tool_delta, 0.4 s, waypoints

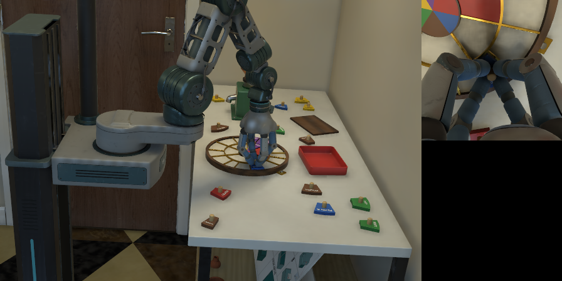R 185 743 1579, 4 100 -4, 32 -5 -95, 13, tips 0 -16 157, 16 0 157, 0 16 158, -16 0 157. Base. Camera 783, 2 40 92, 100 -6 0

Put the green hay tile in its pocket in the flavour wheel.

R508511476500500499509t500495500i505500500m500506500r495500500 B500500500
